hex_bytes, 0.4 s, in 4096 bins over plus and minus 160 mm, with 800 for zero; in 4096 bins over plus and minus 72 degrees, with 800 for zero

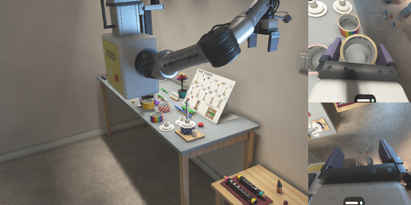R 404 227 1080, 0 100 0, 42 0 -91, 94. L -96 737 1860, 9 46 -88, -99 0 -10, 87. Base. Camera 834, -3 37 93, 100 7 0

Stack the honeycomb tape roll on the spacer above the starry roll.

800800800800800800000BE46429718008008001DF800800800
